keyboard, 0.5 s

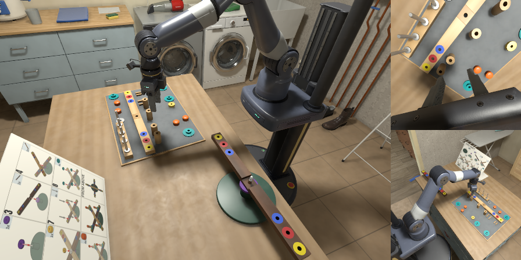R -140 482 670, 0 100 0, 16 0 99, 48. Base. Camera 636, 1 67 74, 100 -2 0

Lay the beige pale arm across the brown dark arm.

> a48 f22 w45 e20
